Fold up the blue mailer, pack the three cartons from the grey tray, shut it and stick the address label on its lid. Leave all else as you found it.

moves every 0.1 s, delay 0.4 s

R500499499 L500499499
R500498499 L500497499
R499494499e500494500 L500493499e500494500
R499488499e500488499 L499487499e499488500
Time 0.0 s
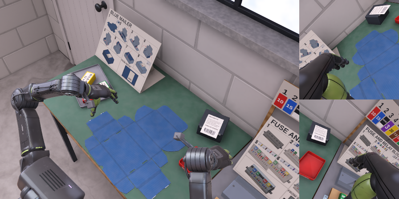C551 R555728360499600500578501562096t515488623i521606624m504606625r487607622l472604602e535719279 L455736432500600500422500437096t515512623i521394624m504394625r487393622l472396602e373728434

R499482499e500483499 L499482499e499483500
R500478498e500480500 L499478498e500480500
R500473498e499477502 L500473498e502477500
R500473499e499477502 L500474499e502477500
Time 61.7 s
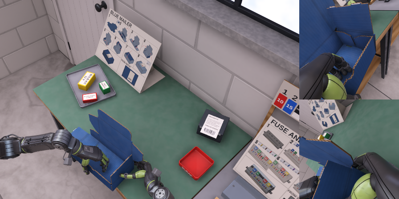C551 R480776381408523531537535586091t516495624i521598627m504604625r487604622l472603603e468763287 L444789384503597474403497478053t516490624i521422625m504422624r488429620l472424609e349771401

Ri499500500
Rt499500500i499498501
Ri499496501
hold
hold
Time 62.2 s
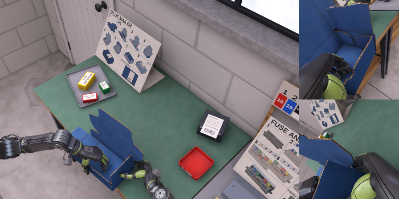C551 R480776381408523531537535586092t516495624i521599626m504604625r487604622l472603603e468763287 L444789384503597474403497478053t516490624i521422625m504422624r488429620l472424609e349771401

Ri500496501
Rt501500500i500495501
Ri500494501
hold
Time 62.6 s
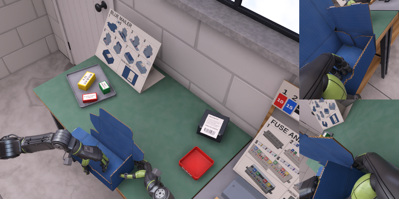C551 R480776381408523531537535586092t515494624i521599626m504604625r487604622l472603603e468763287 L444789384503597474403497478053t516490624i521422625m504422624r488429620l472424609e349771401

Ri500494501
Ri500494502
Ri499493502
Ri499494501
hold
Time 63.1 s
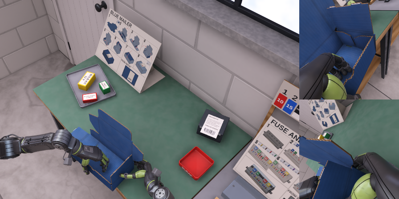C551 R480776381408523531537535586091t516494624i521597626m504604625r487604622l472603603e468763287 L444789384503597474403497478053t516490624i521422625m504422624r488429620l472424609e349771401

Ri500498500
hold
Ri500499500
hold
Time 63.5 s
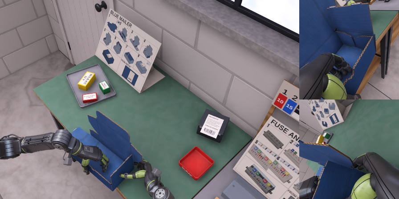C551 R480776381408523531537535586090t516494624i521595627m504604625r487604622l472603603e468763287 L444789384503597474403497478053t516490624i521422625m504422624r488429620l472424609e349771401

R499499500
R498499501
R497499501
R497499501
hold
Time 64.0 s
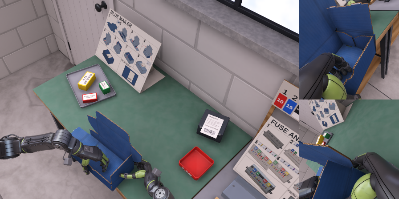C551 R480776381408523531537535586090t516494624i520595627m504604625r487604622l472603603e468763287 L444789384503597474403497478053t516490624i521422625m504422624r488429620l472424609e349771401

Ri501498501
hold
hold
Ri500498500
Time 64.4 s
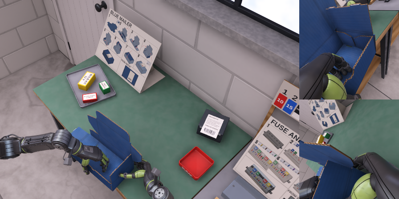C551 R479776382408523531537535586090t516494624i520595627m504604625r487604622l472603603e468763287 L444789384503597474403497478053t516490624i521422625m504422624r488429620l472424609e349771401

Ri500499500
hold
Ri499500500
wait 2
Ri500499500
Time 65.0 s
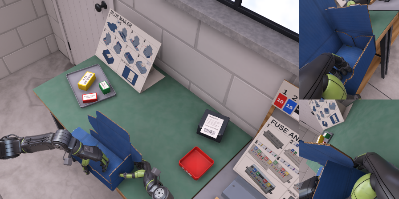C551 R479776382408523531537535586090t516494624i521596627m504604625r487604622l472603603e468763287 L444789384503597474403497478053t516490624i521422625m504422624r488429620l472424609e349771401

Ri500500499
Ri501500500
Ri500499500
Ri500497501
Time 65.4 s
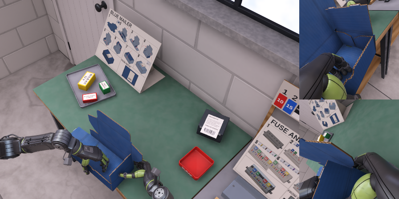C551 R479775382408523531537535586091t516494624i521597627m504604625r487604622l472603603e468763287 L444789384503597474403497478053t516490624i521422625m504422624r488429620l472424609e349771401

hold
hold
Ri499496501
hold
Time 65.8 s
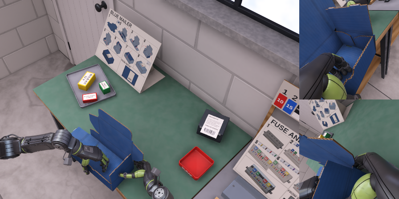C551 R479776382408523531537535586092t516494624i521599626m504604625r487604622l472603603e468763287 L444789384503597474403497478053t516490624i521422625m504422624r488429620l472424609e349771401

Ri499495501
hold
hold
Rt501500500
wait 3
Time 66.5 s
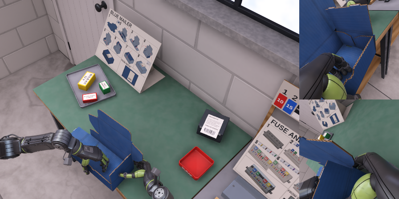C551 R479775382408523531537535586091t516494624i521597626m504604625r487604622l472603603e468763287 L444789384503597474403497478053t516490624i521422625m504422624r488429620l472424609e349771401

Rt501500500i500496501
hold
Rt502500500
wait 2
Ri500497500
Ri500498500
hold
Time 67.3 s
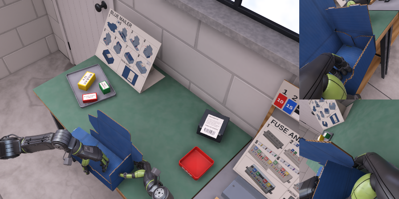C551 R479776382408523531537535586091t516494624i521596627m504604625r487604622l472603603e468763287 L444789384503597474403497478053t516490624i521422625m504422624r488429620l472424609e349771401

hold
hold
Ri499497501
Rt502500500
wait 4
Ri500498500
hold
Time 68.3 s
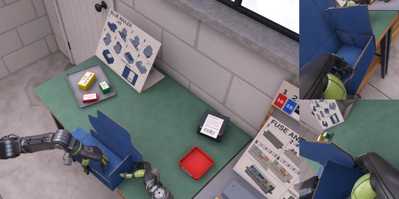C551 R479775382408523531537535586091t517494624i521597627m504604625r487604622l472603603e468763287 L444789384503597474403497478053t516490624i521422625m504422624r488429620l472424609e349771401

Ri500499500
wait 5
Ri500497501
hold
hold
hold
Ri499498500
Ri499499500
hold
Ri500499500
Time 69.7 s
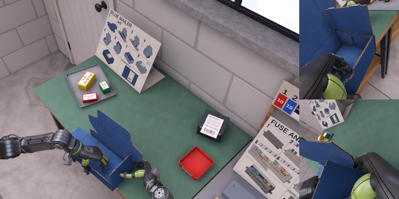C551 R479775382408523531537535586091t518494624i521597627m504604625r487604622l472603603e468763287 L444789384503597474403497478053t516490624i521422625m504422624r488429620l472424609e349771401

Ri500499500
hold
Ri500499500
Rt501500500
Rt501500500
Rt500499500i500498501
Rt500500499i500497501
Rt500500499
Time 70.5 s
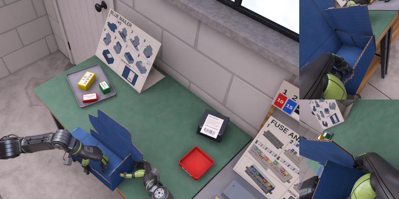C551 R479776382408523531537535586091t518494624i521598626m504604625r487604622l472603603e468763287 L444789384503597474403497478053t516490624i521422625m504422624r488429620l472424609e349771401

Rt500501500
Rt501501501
hold
hold
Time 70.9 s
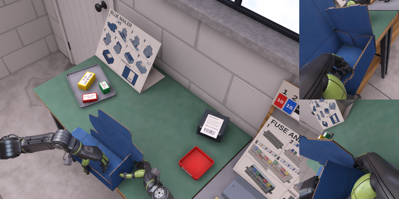C551 R479776382408523531537535586092t517494623i521598626m504604625r487604622l472603603e468763287 L444789384503597474403497478053t516490624i521422625m504422624r488429620l472424609e349771401

hold
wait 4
Rt500500499i499498500
hold
Rt499500500
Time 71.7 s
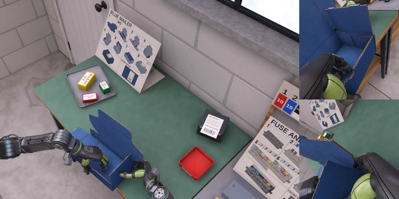C551 R479776382408523531537535586091t518494624i521598626m504604625r487604622l472603603e468763287 L444789384503597474403497478053t516490624i521422625m504422624r488429620l472424609e349771401

Rt500500501
Rt501500501i500497501
Ri500496501
hold
Rt500501500i500496501
Ri500496501
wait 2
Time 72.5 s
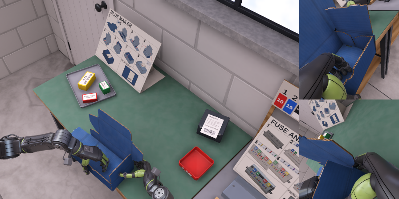C551 R479776382408523531537535586092t517494624i521598626m504604625r487604622l472603603e468763287 L444789384503597474403497478053t516490624i521422625m504422624r488429620l472424609e349771401

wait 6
R495499501499507498500i499497500
R491499502499514496500
R489501501501516493500i499499500
R488503501503515491500
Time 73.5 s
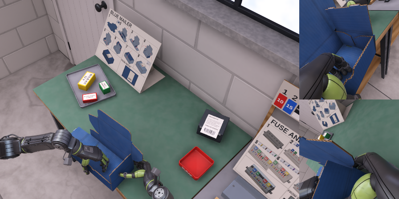C551 R479776382408523531537535586091t517494624i521597627m504604625r487604622l472603603e468763287 L444789384503597474403497478053t516490624i521422625m504422624r488429620l472424609e349771401

R488504501501512489500i500498501
R490504500496510488500t498500500i500498501
R492505499492508487500
R493505498490506486500
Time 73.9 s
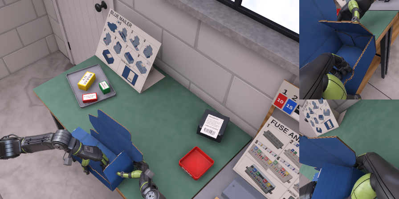C551 R478776382413527542549534580090t517494624i520596626m504604625r487604622l472603603e464767280 L444789384503597474403497478053t516490624i521422625m504422624r488429620l472424609e349771401

R494506499491505485500t495501500i500498500
R494507499493505483500t494501500i500498500
R495506499493506483500t492502500
R497505499493507483500i501499500
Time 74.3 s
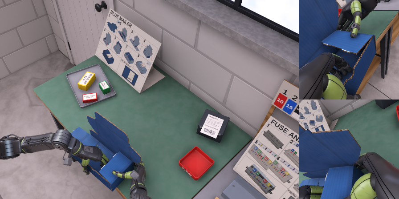C551 R476777382428544554568526569092t521493624i520597627m504604625r487604622l472603603e462769273 L444789384503597474403497478053t516490624i521422625m504422624r488429620l472424609e349771401

R499503500493509483500t490502500i501498501
R501502499493510484500i501497501
R503500499493510485500t491502500i501497501
R504499498492511486500t491502499
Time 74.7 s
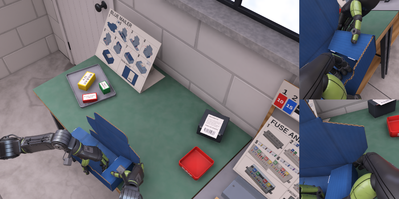C551 R476779382442562553576519562093t523493623i520598626m504604625r487604622l472603603e463769272 L444789384503597474403497477054t516491624i521422625m504422624r488429620l472424609e349771401

R505499498491512487500t492503500i500502500
R506499498492512488500t492506501i500504499m500497500r500497500l500498501
R503499499494509490500i500504499
R500500498496506493500t498508503i500500499m500495500r500496500l500497502
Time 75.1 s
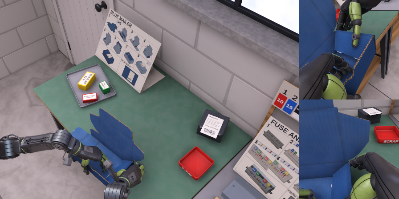C551 R477780381467579551588506548093t518492623i521597627m504604625r487604622l472603603e461770274 L444789384503597474403497477054t516490624i521422625m504421624r488428620l472424609e349771401

R498500498496505495500t501509502i500501500m500501500r500497500l500497501
R498500498497505496500t502517502i500496501m500499500r500496500l500497502
R497500499497505495500t502530500i499489502m500496500
R497500499497505495500t501533499i499485503m500493501
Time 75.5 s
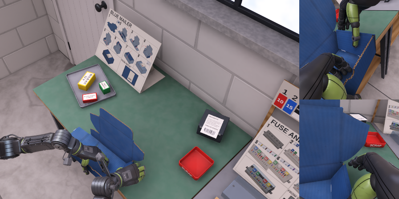C551 R479780380487588546594497534095t513491623i521599626m504602625r487603622l472602604e459771280 L444789384503597474403497478054t516490624i521422625m504421624r488428620l472424609e349771401

R498499499497505496500t501539494i499481501m500489501r500497500l500499501
R498499499497505496500t500531492i500483498m500489500r500494500l500496502
R499500498497505496500t496478499i501508497m500496499r500493500l500494502
R499501498497506497500t495469500i501510497m500497499r500492500l500494502
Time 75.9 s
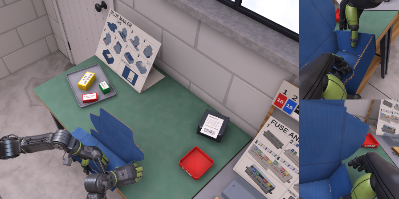C551 R478780379498591541596491526078t516504626i521595627m504599625r487598622l472597606e458772284 L444789384503597474403497478054t516490624i521422625m504421624r488428620l472424609e349771401

R499502499498506499500t493464499r500495500
R497503500498505500500i500498499m500496500r500494500l500495501
R497504500498505501500t496492498i500497500
R498505500498505502500t499503500i500495500m500495500r500495500l500494500
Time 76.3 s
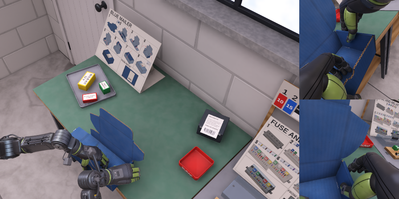C551 R476780379505593537597487520034t519533623i520575627m504588626r487594622l472595607e456773287 L444789384503597474403497478054t516490624i521422625m504421624r488428620l472424609e349771401

R498506500499505503500t501507502i500498500m500499500
R499507501500505503500t502521502i500492499m500496499r500495500l500495500e498500505
R499508501500505504500t502534500i500486499m500494499
R499507501499505504500t502536496i500484498m500492498
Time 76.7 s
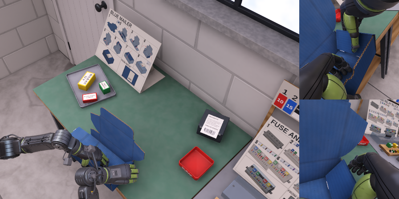C551 R476781378509594533598486511075t514496622i521585625m504585625r487585622l472587609e454773291 L444789384503597474403497478054t516490624i521422625m504421624r488429620l472424609e349771401

R500507501499506504500t502534493i499486498m500492499
R500507501500505504500t501520495i499488497
R499505500500503503500t499514496i500486497
R500503498t500521491i500476493m500489498r500496500l500497500
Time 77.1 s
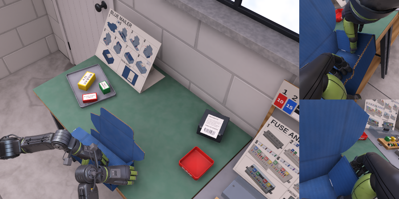C551 R475785379507595532600491504052t516512625i521577625m504581625r487580622l472582609e452774293 L444789384503597474403497478054t516490624i521422625m504421624r488429620l472424609e349771401

R500503498t500523490i500472491m500484497r500484500l500485500
R499502497t499523490i500472491m500484498r500483500l500484500
R499502497t499523489i500472490m500490498r500486500l500486500
R499502497t499525488i499471489m500494499r500492500l500492500
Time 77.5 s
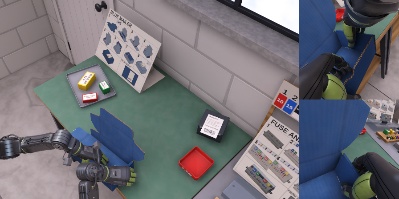C551 R475787379505595531600496497022t518534622i520570624m504573623r487579622l472581609e450774295 L444789384503597474403497478054t516490624i521422625m504421624r488428620l472424609e349771401

R498502497t497526488i497470489m501495500r500494500l500494500
Rt496527487i496469488r500495500l500495500
R498501498t496528486i497468487m500494499r500496500l500496500
R498500498t496529486m500492497r500496500l500496500
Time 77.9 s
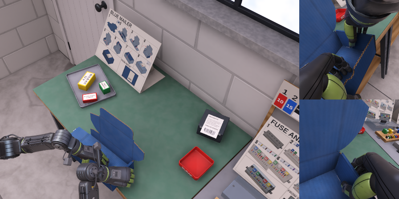C551 R475787378505595531600496496010t520536621i523566625m504556621r487563622l472565609e450774295 L444789384503597474403497478054t516490624i521422625m504421624r488429620l472424609e349771401

R498499498t496530485i501470487m500491496r500496500l500496500
R498498499
R498497499t494530485
R498496499
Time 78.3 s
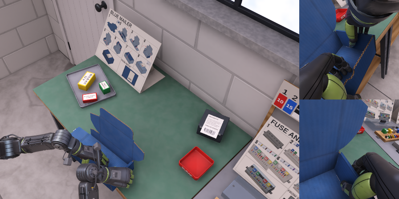C551 R475787377505595531600496496006t521537622i518562625m504554622r487557622l472559609e450774294 L444789384503597474403497478054t516490624i521422625m504421624r488429620l472424609e349771401

hold
Rt493530484m501493496
hold
Rt492530485i499470486
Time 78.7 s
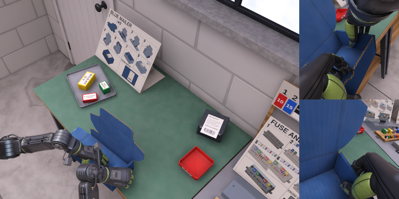C551 R475787377505595530600496496005t522537622i520562626m504552622r487553622l472555609e450774294 L444789384503597474403497478054t516490624i521422625m504422624r488429620l472424609e349771401

hold
Rt491530485m501492496
R498496500
R498495500
Rt489530484
hold
R498495500
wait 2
R498493500t495516494i499485495m500496498
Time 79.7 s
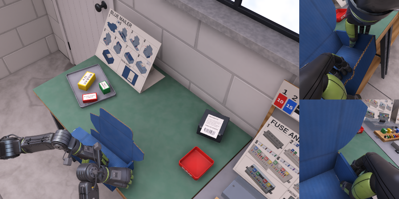C551 R475786377505595530600497495005t521536623i521561626m505551622r487553622l472555609e450774295 L444789384503597474403497478054t516491624i521422625m504422624r488429620l472424609e349771401

R498492500t500501500i500499500m500499500
R498491501t500498500i500502500m500502500r500502500l500502500
R498488501502497500500t499497500i501503500m500504500r500505500l500505500
R499473500504495501500t497494500i500505499m500511501r500514500l499512500
R500460499506492503500t494494500m500513501r500511500l500509500
R499458498508489504500t492494500i500501498m500511502r500509500l500508500e513492499
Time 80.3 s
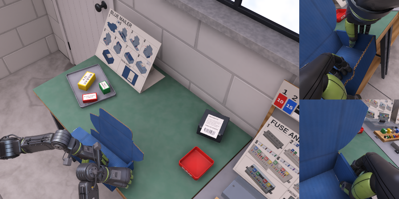C551 R475786377504595530600497496009t523534624i521564626m504552623r487553622l472555609e450774295 L444789384503597474403497478054t516491624i521422625m504422624r488429620l472424609e349771401

R497466498510486505500t492496500i500498498m500505501l501505500e511495491
R495480498513483506500t497500501i500498500m500501501e505503479
R493491497516480508500i500498501l500502500
R492496497517478508500i500498501
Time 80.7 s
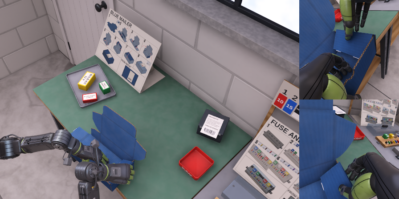C551 R474773377499593536600500504025t519527624i521570626m504564624r487565622l472565609e453772296 L444789384503597474403497478054t516490624i521422625m504422624r488429620l472424609e349771401

R492495498518477508500t501501500
R490495499518477509500
R488495499518478509500
R487494500517478509500
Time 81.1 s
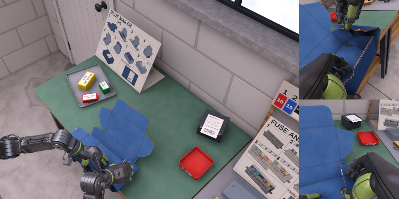C551 R471765377478583551595506531027t514526624i521568626m504567625r487567622l473569609e455773288 L444789384503597474403497478054t516490624i521422625m504422624r488429620l472424609e349771401

R488496500517479508500r500500499
R492506501512485506500
R495517501507492504500
R497523501r500501500
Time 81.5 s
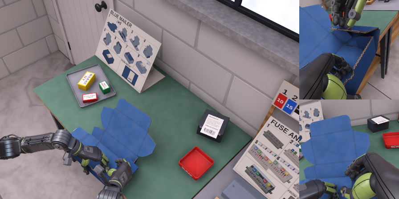C551 R465762376450564559578505562025t515527624i521567626m504567625r487567622l473569609e454775274 L444789384503597474403497478054t516490624i521422625m504422624r488429620l472424609e349771401

R498526500
R499529500r499502501
R501532500l492501501
R502528499l489501501
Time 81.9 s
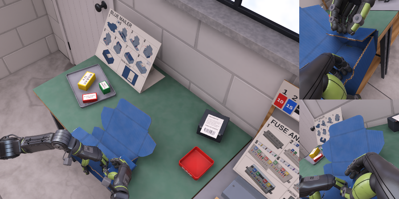C551 R462764377435550557565498576025t515527624i521567626m504567625r488566621l476569609e452776269 L444789384503597474403497478054t516490624i521422625m504422624r488429620l472424609e349771401

R503526498494500502500r497502502l486501501
Rr496501501l484502502
Rl482502502
Rr495501501l480502502
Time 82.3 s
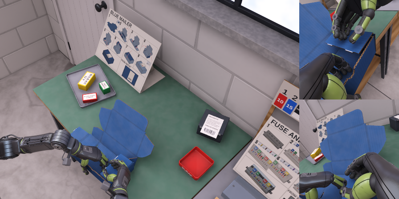C551 R461768377435548559565494576025t515527624i521567626m504567625r491567621l483569608e449777267 L444789384503597474403497478054t516490624i521422625m504420625r488426621l472424609e349771401

R505520497r494500501l479502502
R505513497l477503502
R505507496r494500501l476503501
R504502497
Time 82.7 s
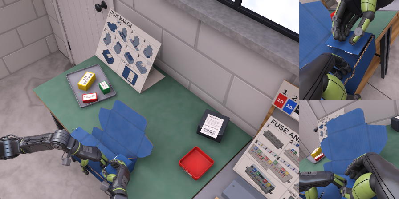C551 R460769378435549559564493576025t515527624i521567626m505567625r491568621l484569607e449777267 L444789384503597474403497478054t516490624i521422625m504420625r488426621l472424609e349771401

R504500496t500497500i500503500m500503500r495503500l479506500
R509500495l482506500
R513501494t500495500i500505500m500505500r497506500l486509500
R516503494r498506500l490511500
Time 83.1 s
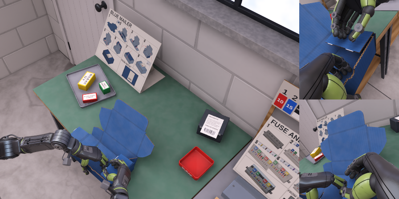C551 R461767377436550558564495576025t515527624i521567626m504567625r487568622l478569608e450777268 L444789384503597474403497478053t516490624i521422625m504421624r488428620l472424609e350771401

R516505495t500495500i500505500m500505500r499509500l494512500
R516505496r500509500l495511500
R515505496t500494500i500505500m500505500r500511501l498510499
R515505496m500504500r500510501
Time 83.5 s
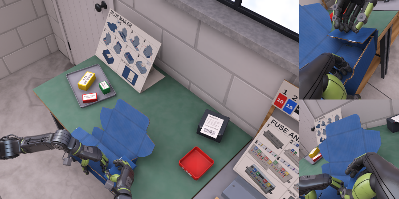C551 R465764375435550557565497576033t515523624i521571626m504571625r483570621l470572609e453775267 L444789384503597474403497478053t516490624i521422625m504422624r488428620l472424609e349771401

R515506496498499502500t500494500i500506500m500506500r500510500l504503500
R514506496i500504500m500504500r501508500l505498501
R514507496498500501500t500494500i500506500m500505500r502510500l505499501
R514507496498500501500r502507500
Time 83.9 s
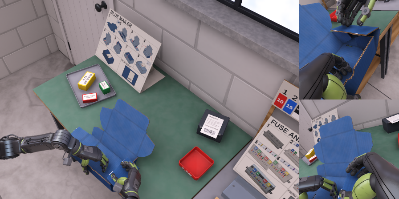C551 R472765372435550557565499576043t515518624i521576626m504576625r484579621l466585609e455774266 L444789384503597474403497478053t516490624i521422625m504422624r488428620l472424609e349771401

R515507496498500501500t500494500i500505500m500505500r503507500l502500501
R514507497498499501500m500504500r502503500l501500500
R514507497t500495500i500505500m500506500r501500500l500504499
R514507497498500501500r500497500l500505499
